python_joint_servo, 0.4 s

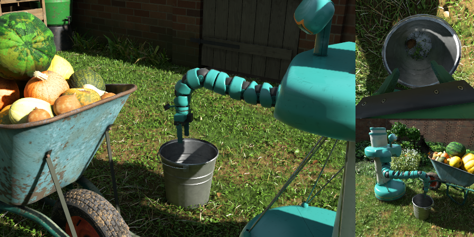R joints 53 30 -34 3 2 -35 -1, 709 -195 332, -7 1 -100, 29 -96 -3, 82. Torso joints 63. Camera -303 1244 1132, 54 -75 -37, -81 -59 1
arm.servo_j([0.924, 0.526, -0.593, 0.055, 0.030, -0.618, -0.022])
arm.gripper.move(0.082)
torso.move(0.063)

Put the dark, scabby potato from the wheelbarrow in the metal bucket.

finish()
